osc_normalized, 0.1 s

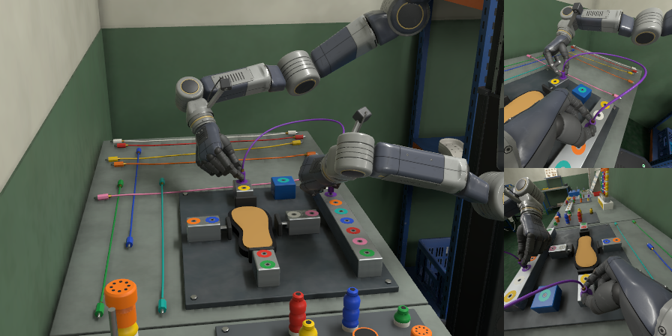R 555 -132 69, -57 36 -74, 57 82 -4, 0, tips 12 37 124, 16 59 125, 7 45 62, -10 43 56, -22 42 51. L 407 17 80, -58 -40 -71, -58 82 1, 1, tips 15 -36 124, 16 -59 125, 7 -45 63, -10 -43 56, -22 -42 51. Base. Camera 1016 1031 593, -36 -85 -38, -92 39 0

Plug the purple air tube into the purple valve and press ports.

[0.000, 0.000, 0.000, 0.000, 0.000, 0.000, 1.00, 0.000, 0.000, 0.000, 0.000, 0.000, 0.000, 0.000, 0.000, 0.000, 0.000, 0.000, 0.000, 0.000, 0.000, 0.000, -0.006, 0.003, -0.006, 0.000, 0.000, 0.000, 1.00, 0.001, -0.013, 0.000, 0.006, 0.007, -0.006, 0.000, 0.000, 0.000, 0.000, 0.000, 0.000, 0.000, 0.000, 0.000, 0.000, 0.000, 0.000]
